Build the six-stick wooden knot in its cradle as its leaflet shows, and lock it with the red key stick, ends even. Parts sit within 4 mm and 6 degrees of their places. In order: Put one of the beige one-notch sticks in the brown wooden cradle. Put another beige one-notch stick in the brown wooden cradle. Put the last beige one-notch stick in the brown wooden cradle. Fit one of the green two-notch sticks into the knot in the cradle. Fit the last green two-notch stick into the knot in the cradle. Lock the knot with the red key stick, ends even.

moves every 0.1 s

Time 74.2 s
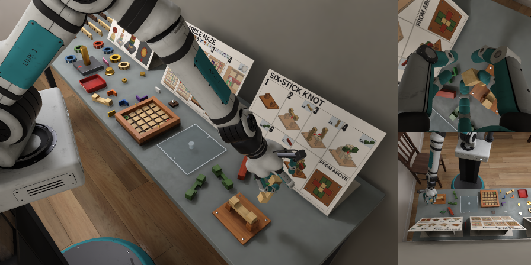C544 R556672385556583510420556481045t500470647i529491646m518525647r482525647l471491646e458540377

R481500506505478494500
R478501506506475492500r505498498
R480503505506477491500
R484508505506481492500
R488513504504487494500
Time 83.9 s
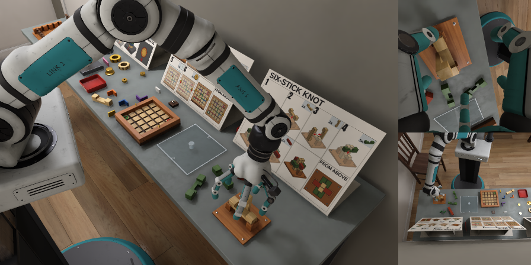C544 R529684377477595480417491554122t500431647i566478647m540556647r459556647l434478647e471554382

R499474499
R499483500
R499492500
hold
hold
R498499505500499500500t500502500i499501500m499499500r500499500l501501500
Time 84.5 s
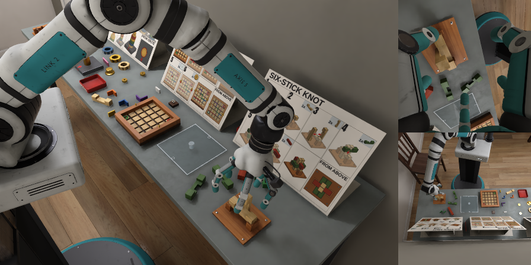C544 R528678377476595480417491554122t500431647i566478647m540556647r459556647l434478647e468550382

R496498512500497501500t500506500i495502500m497496500r502497500l505502500
R492496522499495501500t500509500i492503500m495493500r504494500l508503500
R489496531498494501500t500510500i490503500m494492500r506492500l510503500
R485495540498492502500t500507500i489503500m494491500r507491500l511503500
R481495546497490502500t500505500i489503500m493491500r507491500l511504500
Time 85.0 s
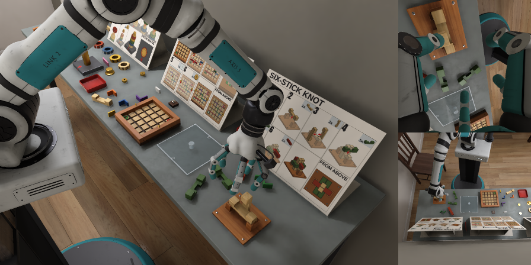C544 R524676391476594476412490546102t500442647i556482647m534548647r465548647l444482647e465549390

R479494549497489502500t500504500i489504500m493490500r507491500l511504500
R478494550497489502500t500505500i489504500m493490500r507491500l511504500
R476495549497489502500t500507500i490504500m494491500r507490500l511503500
R474496548497489501500t500509500i495502500m497496500r503495500l505501500
R474496547498489501500t500511500i496501500m498497500r503495500l504501500
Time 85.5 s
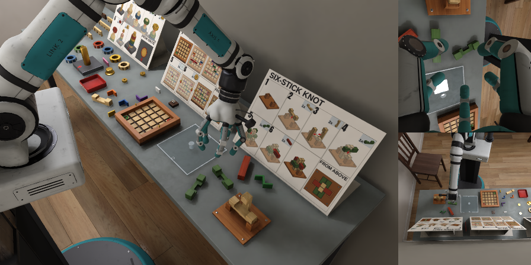C544 R511674419481591464404490527075t500451647i541487647m525535647r474535647l459487647e458547406

R473496546498489501500t500504499i494502499m496495499r504495499l505502499
R472496546497489500500t500509497i484505495m490486495r510486495l516505495
R470496545497488499500t500503500i499500500m500499500r500500499l501500500
R469496544498488499500t500507499i494502498m497496498r503495498l506502498
R468497543498489499500t500499501i508497502m505507502r495506502l492498502
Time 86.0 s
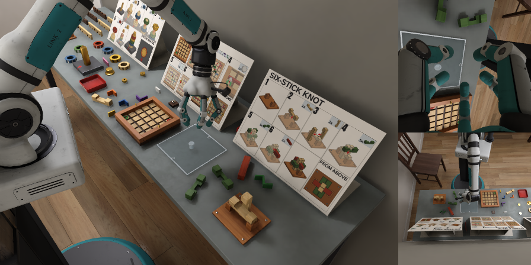C544 R497672442489589456401491507056t500460646i533489645m520528645r480528645l467489645e447547420

R467497542498489499500
R465498541498488499500t500497501i506498502r497505502l494498502
R463498539498488499500
R463498538498489498500
R462497538499489497500
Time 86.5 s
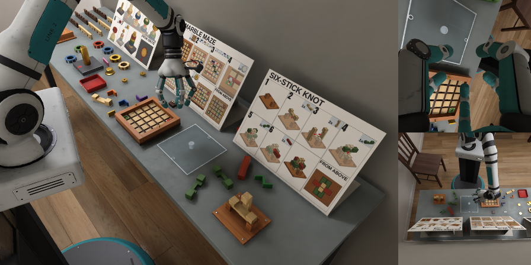C544 R477671467504587451402495483065t500459647i539487647m524533646r476533647l461487647e434549433

R460498537499489498500
R459498535499490498500
R459498534500490497500
R457498533500489497500
R456498531500489497500
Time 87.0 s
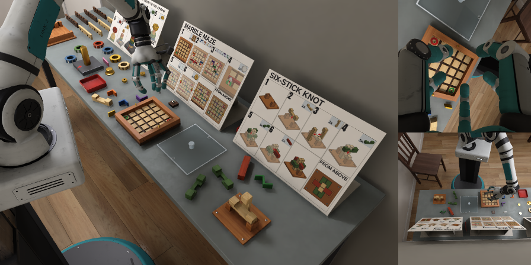C544 R457670485517586451406499465065t500459647i539487647m524533646r476533647l461487647e420551442

R455499529501490497500
R454499528501491498500
R453499527501490498500
R452499526502490497500
R451498524502491497500
